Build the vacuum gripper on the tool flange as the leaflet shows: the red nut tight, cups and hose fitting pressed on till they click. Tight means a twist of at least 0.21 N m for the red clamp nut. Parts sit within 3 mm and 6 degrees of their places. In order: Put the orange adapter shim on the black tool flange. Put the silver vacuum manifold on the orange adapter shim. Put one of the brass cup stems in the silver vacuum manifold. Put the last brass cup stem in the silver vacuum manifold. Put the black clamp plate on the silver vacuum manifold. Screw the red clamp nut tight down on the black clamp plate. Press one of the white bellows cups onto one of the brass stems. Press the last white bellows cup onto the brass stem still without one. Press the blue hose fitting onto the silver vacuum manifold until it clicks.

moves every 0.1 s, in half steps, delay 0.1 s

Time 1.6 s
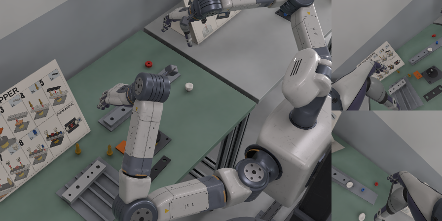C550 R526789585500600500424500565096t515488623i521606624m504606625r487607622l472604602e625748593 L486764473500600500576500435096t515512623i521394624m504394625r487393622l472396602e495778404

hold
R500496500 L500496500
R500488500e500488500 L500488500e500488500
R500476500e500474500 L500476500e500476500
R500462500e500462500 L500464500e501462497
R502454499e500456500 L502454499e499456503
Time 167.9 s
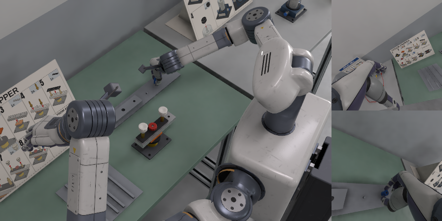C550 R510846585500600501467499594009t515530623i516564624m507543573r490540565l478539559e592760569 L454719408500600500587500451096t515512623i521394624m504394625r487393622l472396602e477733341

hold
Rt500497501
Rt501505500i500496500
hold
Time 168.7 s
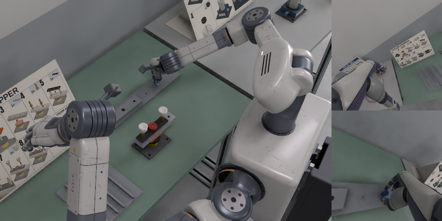C550 R510846584500600501467499594009t515530624i515565625m507543574r490540566l478539559e592760569 L454719408500600500587500451096t515512623i521394624m504394625r487393622l472396602e477733341

Rt500504500i501495500
Ri501495500
R500490500t500502499i500497499e501490502
R499470498t501509497i501490497m500500498r500500498l501500499e509480504
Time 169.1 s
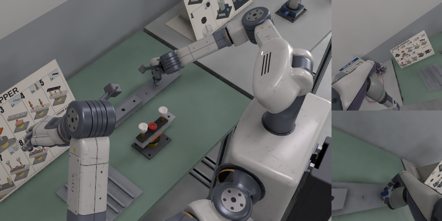C550 R510846585500600501467499594005t515532625i516561626m507543574r490540566l478539559e592760569 L454719408500600500587500451096t515512623i521394624m504394625r487393622l472396602e477733341

R502456483500498500500t501517494i502484494m500500497r500500497l501500497e512478505
R508450455500496500500t502520493i503482493e521482505
R518454426500494500500t502520493i504482493m500500497r500500497e518482504
R521458406500490500500m500500497r500500497l501501498
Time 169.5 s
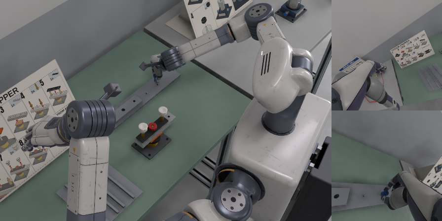C550 R511839580500600501466499594003t515534624i516559625m507544572r490540563l479539557e595756570 L454719408500600500587500451096t515512623i521394624m504394625r487393622l472396602e477733341

R524464393500488500500m500500497l501501498
R524464389500488500500i501481492m500500497r500500497l501501498
R525466386499488498500m500500497r500500497l500500498
R525468388499488498500e476498497
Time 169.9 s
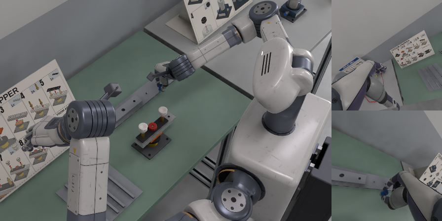C550 R515832563499600501460499592002t515535624i519559626m507544569r490540561l479540555e597755571 L454719408500600500587500451096t515512623i521394624m504394625r487393622l472396602e477733341

R523474391499490498500t504518493m500500497r500501497l500500498e468498499
R520482404500492500500
R517496424500494500500
R512514449m500501498r499501499l500501499
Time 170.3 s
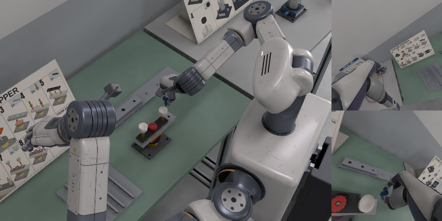C550 R520825538499600501453498588002t515534624i518559625m507544565r491541557l479540552e591755570 L454719408500600500587500451096t515512623i521394624m504394625r487393622l472396602e477733341

R505520475499498498500
R502512490t505518494i501481492r499501499
hold
R500500500
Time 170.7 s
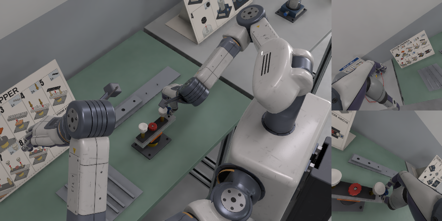C550 R522828531499600501451499587003t515534624i518559625m507545563r490542556l479541551e587758569 L454719408500600500587500451096t515512623i521394624m504394625r487393622l472396602e477733341

hold
hold
R503502501503500501500
R503504501507500501500t500519493i502482493r500502499l500501499
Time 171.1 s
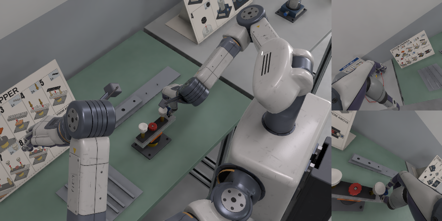C550 R522827531499600501451499587003t518534624i516559625m507545563r490542556l478541551e587758569 L454719408500600500587500451096t515512623i521394624m504394625r487393622l472396602e477733341

R503506501
R502508499
R500514500
R500518500
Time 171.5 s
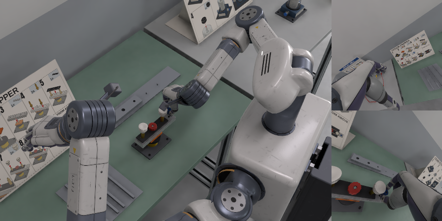C550 R522829532499600504451496587003t518534624i516559625m507545563r490543555l478542550e587759569 L454719408500600500587500451096t515512623i521394624m504394625r487393622l472396602e477733341

R501514502
hold
R500500500
hold
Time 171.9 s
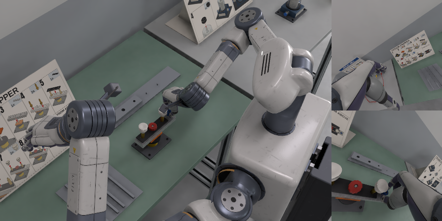C550 R522831532499600504451496587003t518534624i516559625m507545563r490543555l478542550e586760568 L454719408500600500587500451096t515512623i521394624m504394625r487393622l472396602e477733341

hold
R500506500
R500512500t499519494i503482493
R500514500
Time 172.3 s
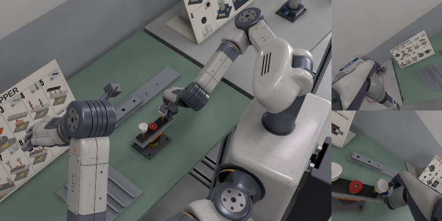C550 R522831532499600504451496587003t518534624i516559625m507545563r490543555l478542550e586761568 L454719408500600500587500451096t515512623i521394624m504394625r487393622l472396602e477733341

R500514500
hold
hold
hold
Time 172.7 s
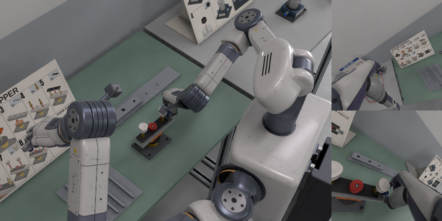C550 R522833531499600505451495587003t517534624i516559625m507545563r490543555l478542550e586761568 L454719408500600500587500451096t515512623i521394624m504394625r487393622l472396602e477733341

R501502502e496492500
R501496502
R501496502
hold
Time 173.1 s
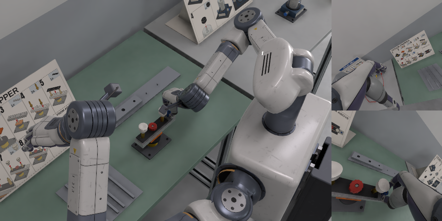C550 R522832531499600504451496587003t517534624i516560625m507545563r490543555l478542550e586760568 L454719408500600500587500451096t515512623i521394624m504394625r487393622l472396602e477733341

hold
Rt499514495i503485495
R500496500t500505499i501495499
Rt500499500i500501500
Rt500497500i499503500
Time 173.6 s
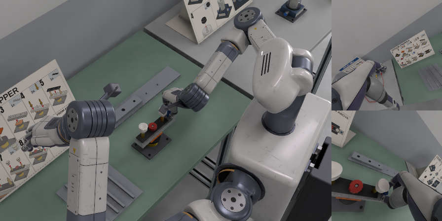C550 R522832532499600504451496587003t517534624i516560625m507545563r490543555l478542550e586760568 L454719408500600500587500451096t515512623i521394624m504394625r487393622l472396602e477733341

Rt499495500i499505500
Rt498483499i499517499m500500502r500498504l500498504
Rt498473499i499527499m500499507l500499503
Rt499477500i500523500m500499505r500498507l501498506
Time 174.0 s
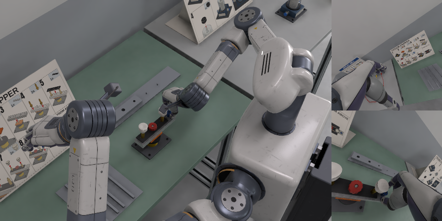C550 R522832532499600504451496587013t517527625i515567626m507545563r490543556l478542551e586760568 L454719408500600500587500451096t515512623i521394624m504394625r487393622l472396602e477733341

Rm500500506r500499503l501499502
Rm499500505l501498503
Rm499500505r500500502l501499503
Rt499500500
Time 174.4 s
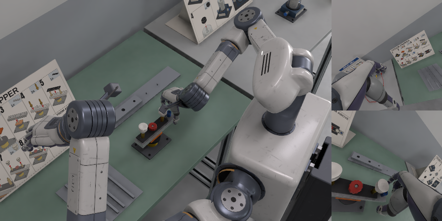C550 R522832532499600504451496587047t516504625i515589626m507544571r490541562l479539556e586760568 L454719408500600500587500451096t515512623i521394624m504394625r487393622l472396602e477733341

Rr500500502
Rr500500502l500500501
R500498500r500500502l500500501
R503478501
R506452508r500499501
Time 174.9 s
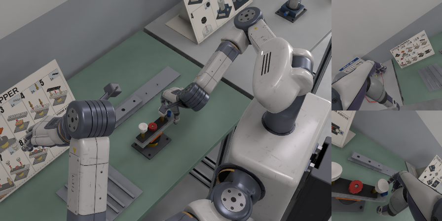C550 R522832532499600504451496587047t515504625i515590626m506544574r490541564l479539559e586760568 L454719408500600500587500451096t515512623i521394624m504394625r487393622l472396602e477733341

R520432521
R533420537
R545416549
R547416552
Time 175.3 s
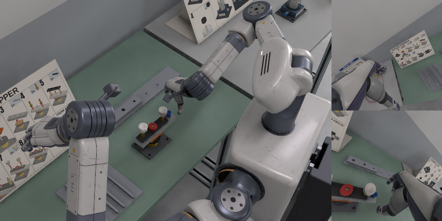C550 R526819535499600504451496587047t515504625i515590626m506544574r490540566l479539559e594754571 L454719408500600500587500451096t515512623i521394624m504394625r487393622l472396602e477733341

R537422542e584458502
R523436527e553466498
R511462512
hold
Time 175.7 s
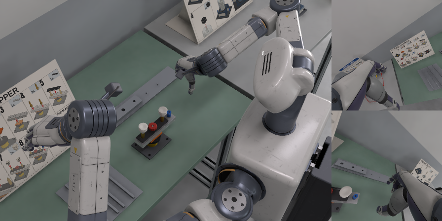C550 R533803544499600504451496587047t515504625i515590626m506544574r490540566l479539559e611745571 L454719408500600500587500451096t515512623i521394624m504394625r487393622l472396602e477733341

hold
hold
hold
R500500500
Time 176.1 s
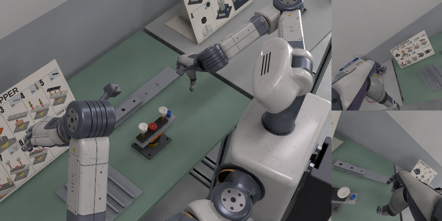C550 R534802544499600504451496587047t515504625i515590626m506544574r490540566l479539559e613745571 L454719408500600500587500451096t515512623i521394624m504394625r487393622l472396602e477733341

hold
hold
hold
hold
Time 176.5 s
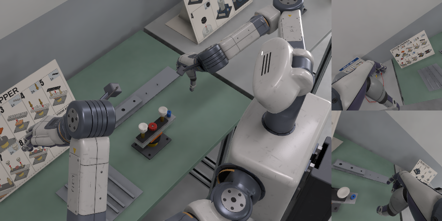C550 R534802544499600504451496587047t515504625i515590626m506544574r490540566l479539559e612745571 L454719408500600500587500451096t515512623i521394624m504394625r487393622l472396602e477733341

hold
hold
hold
hold
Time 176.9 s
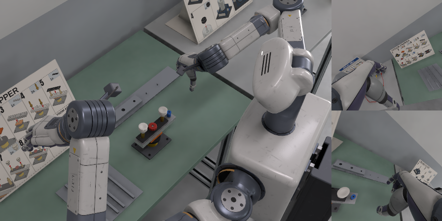C550 R534802545499600504451496587047t515504625i515590626m506544574r490540566l479539559e612745571 L454719408500600500587500451096t515512623i521394624m504394625r487393622l472396602e477733341

done
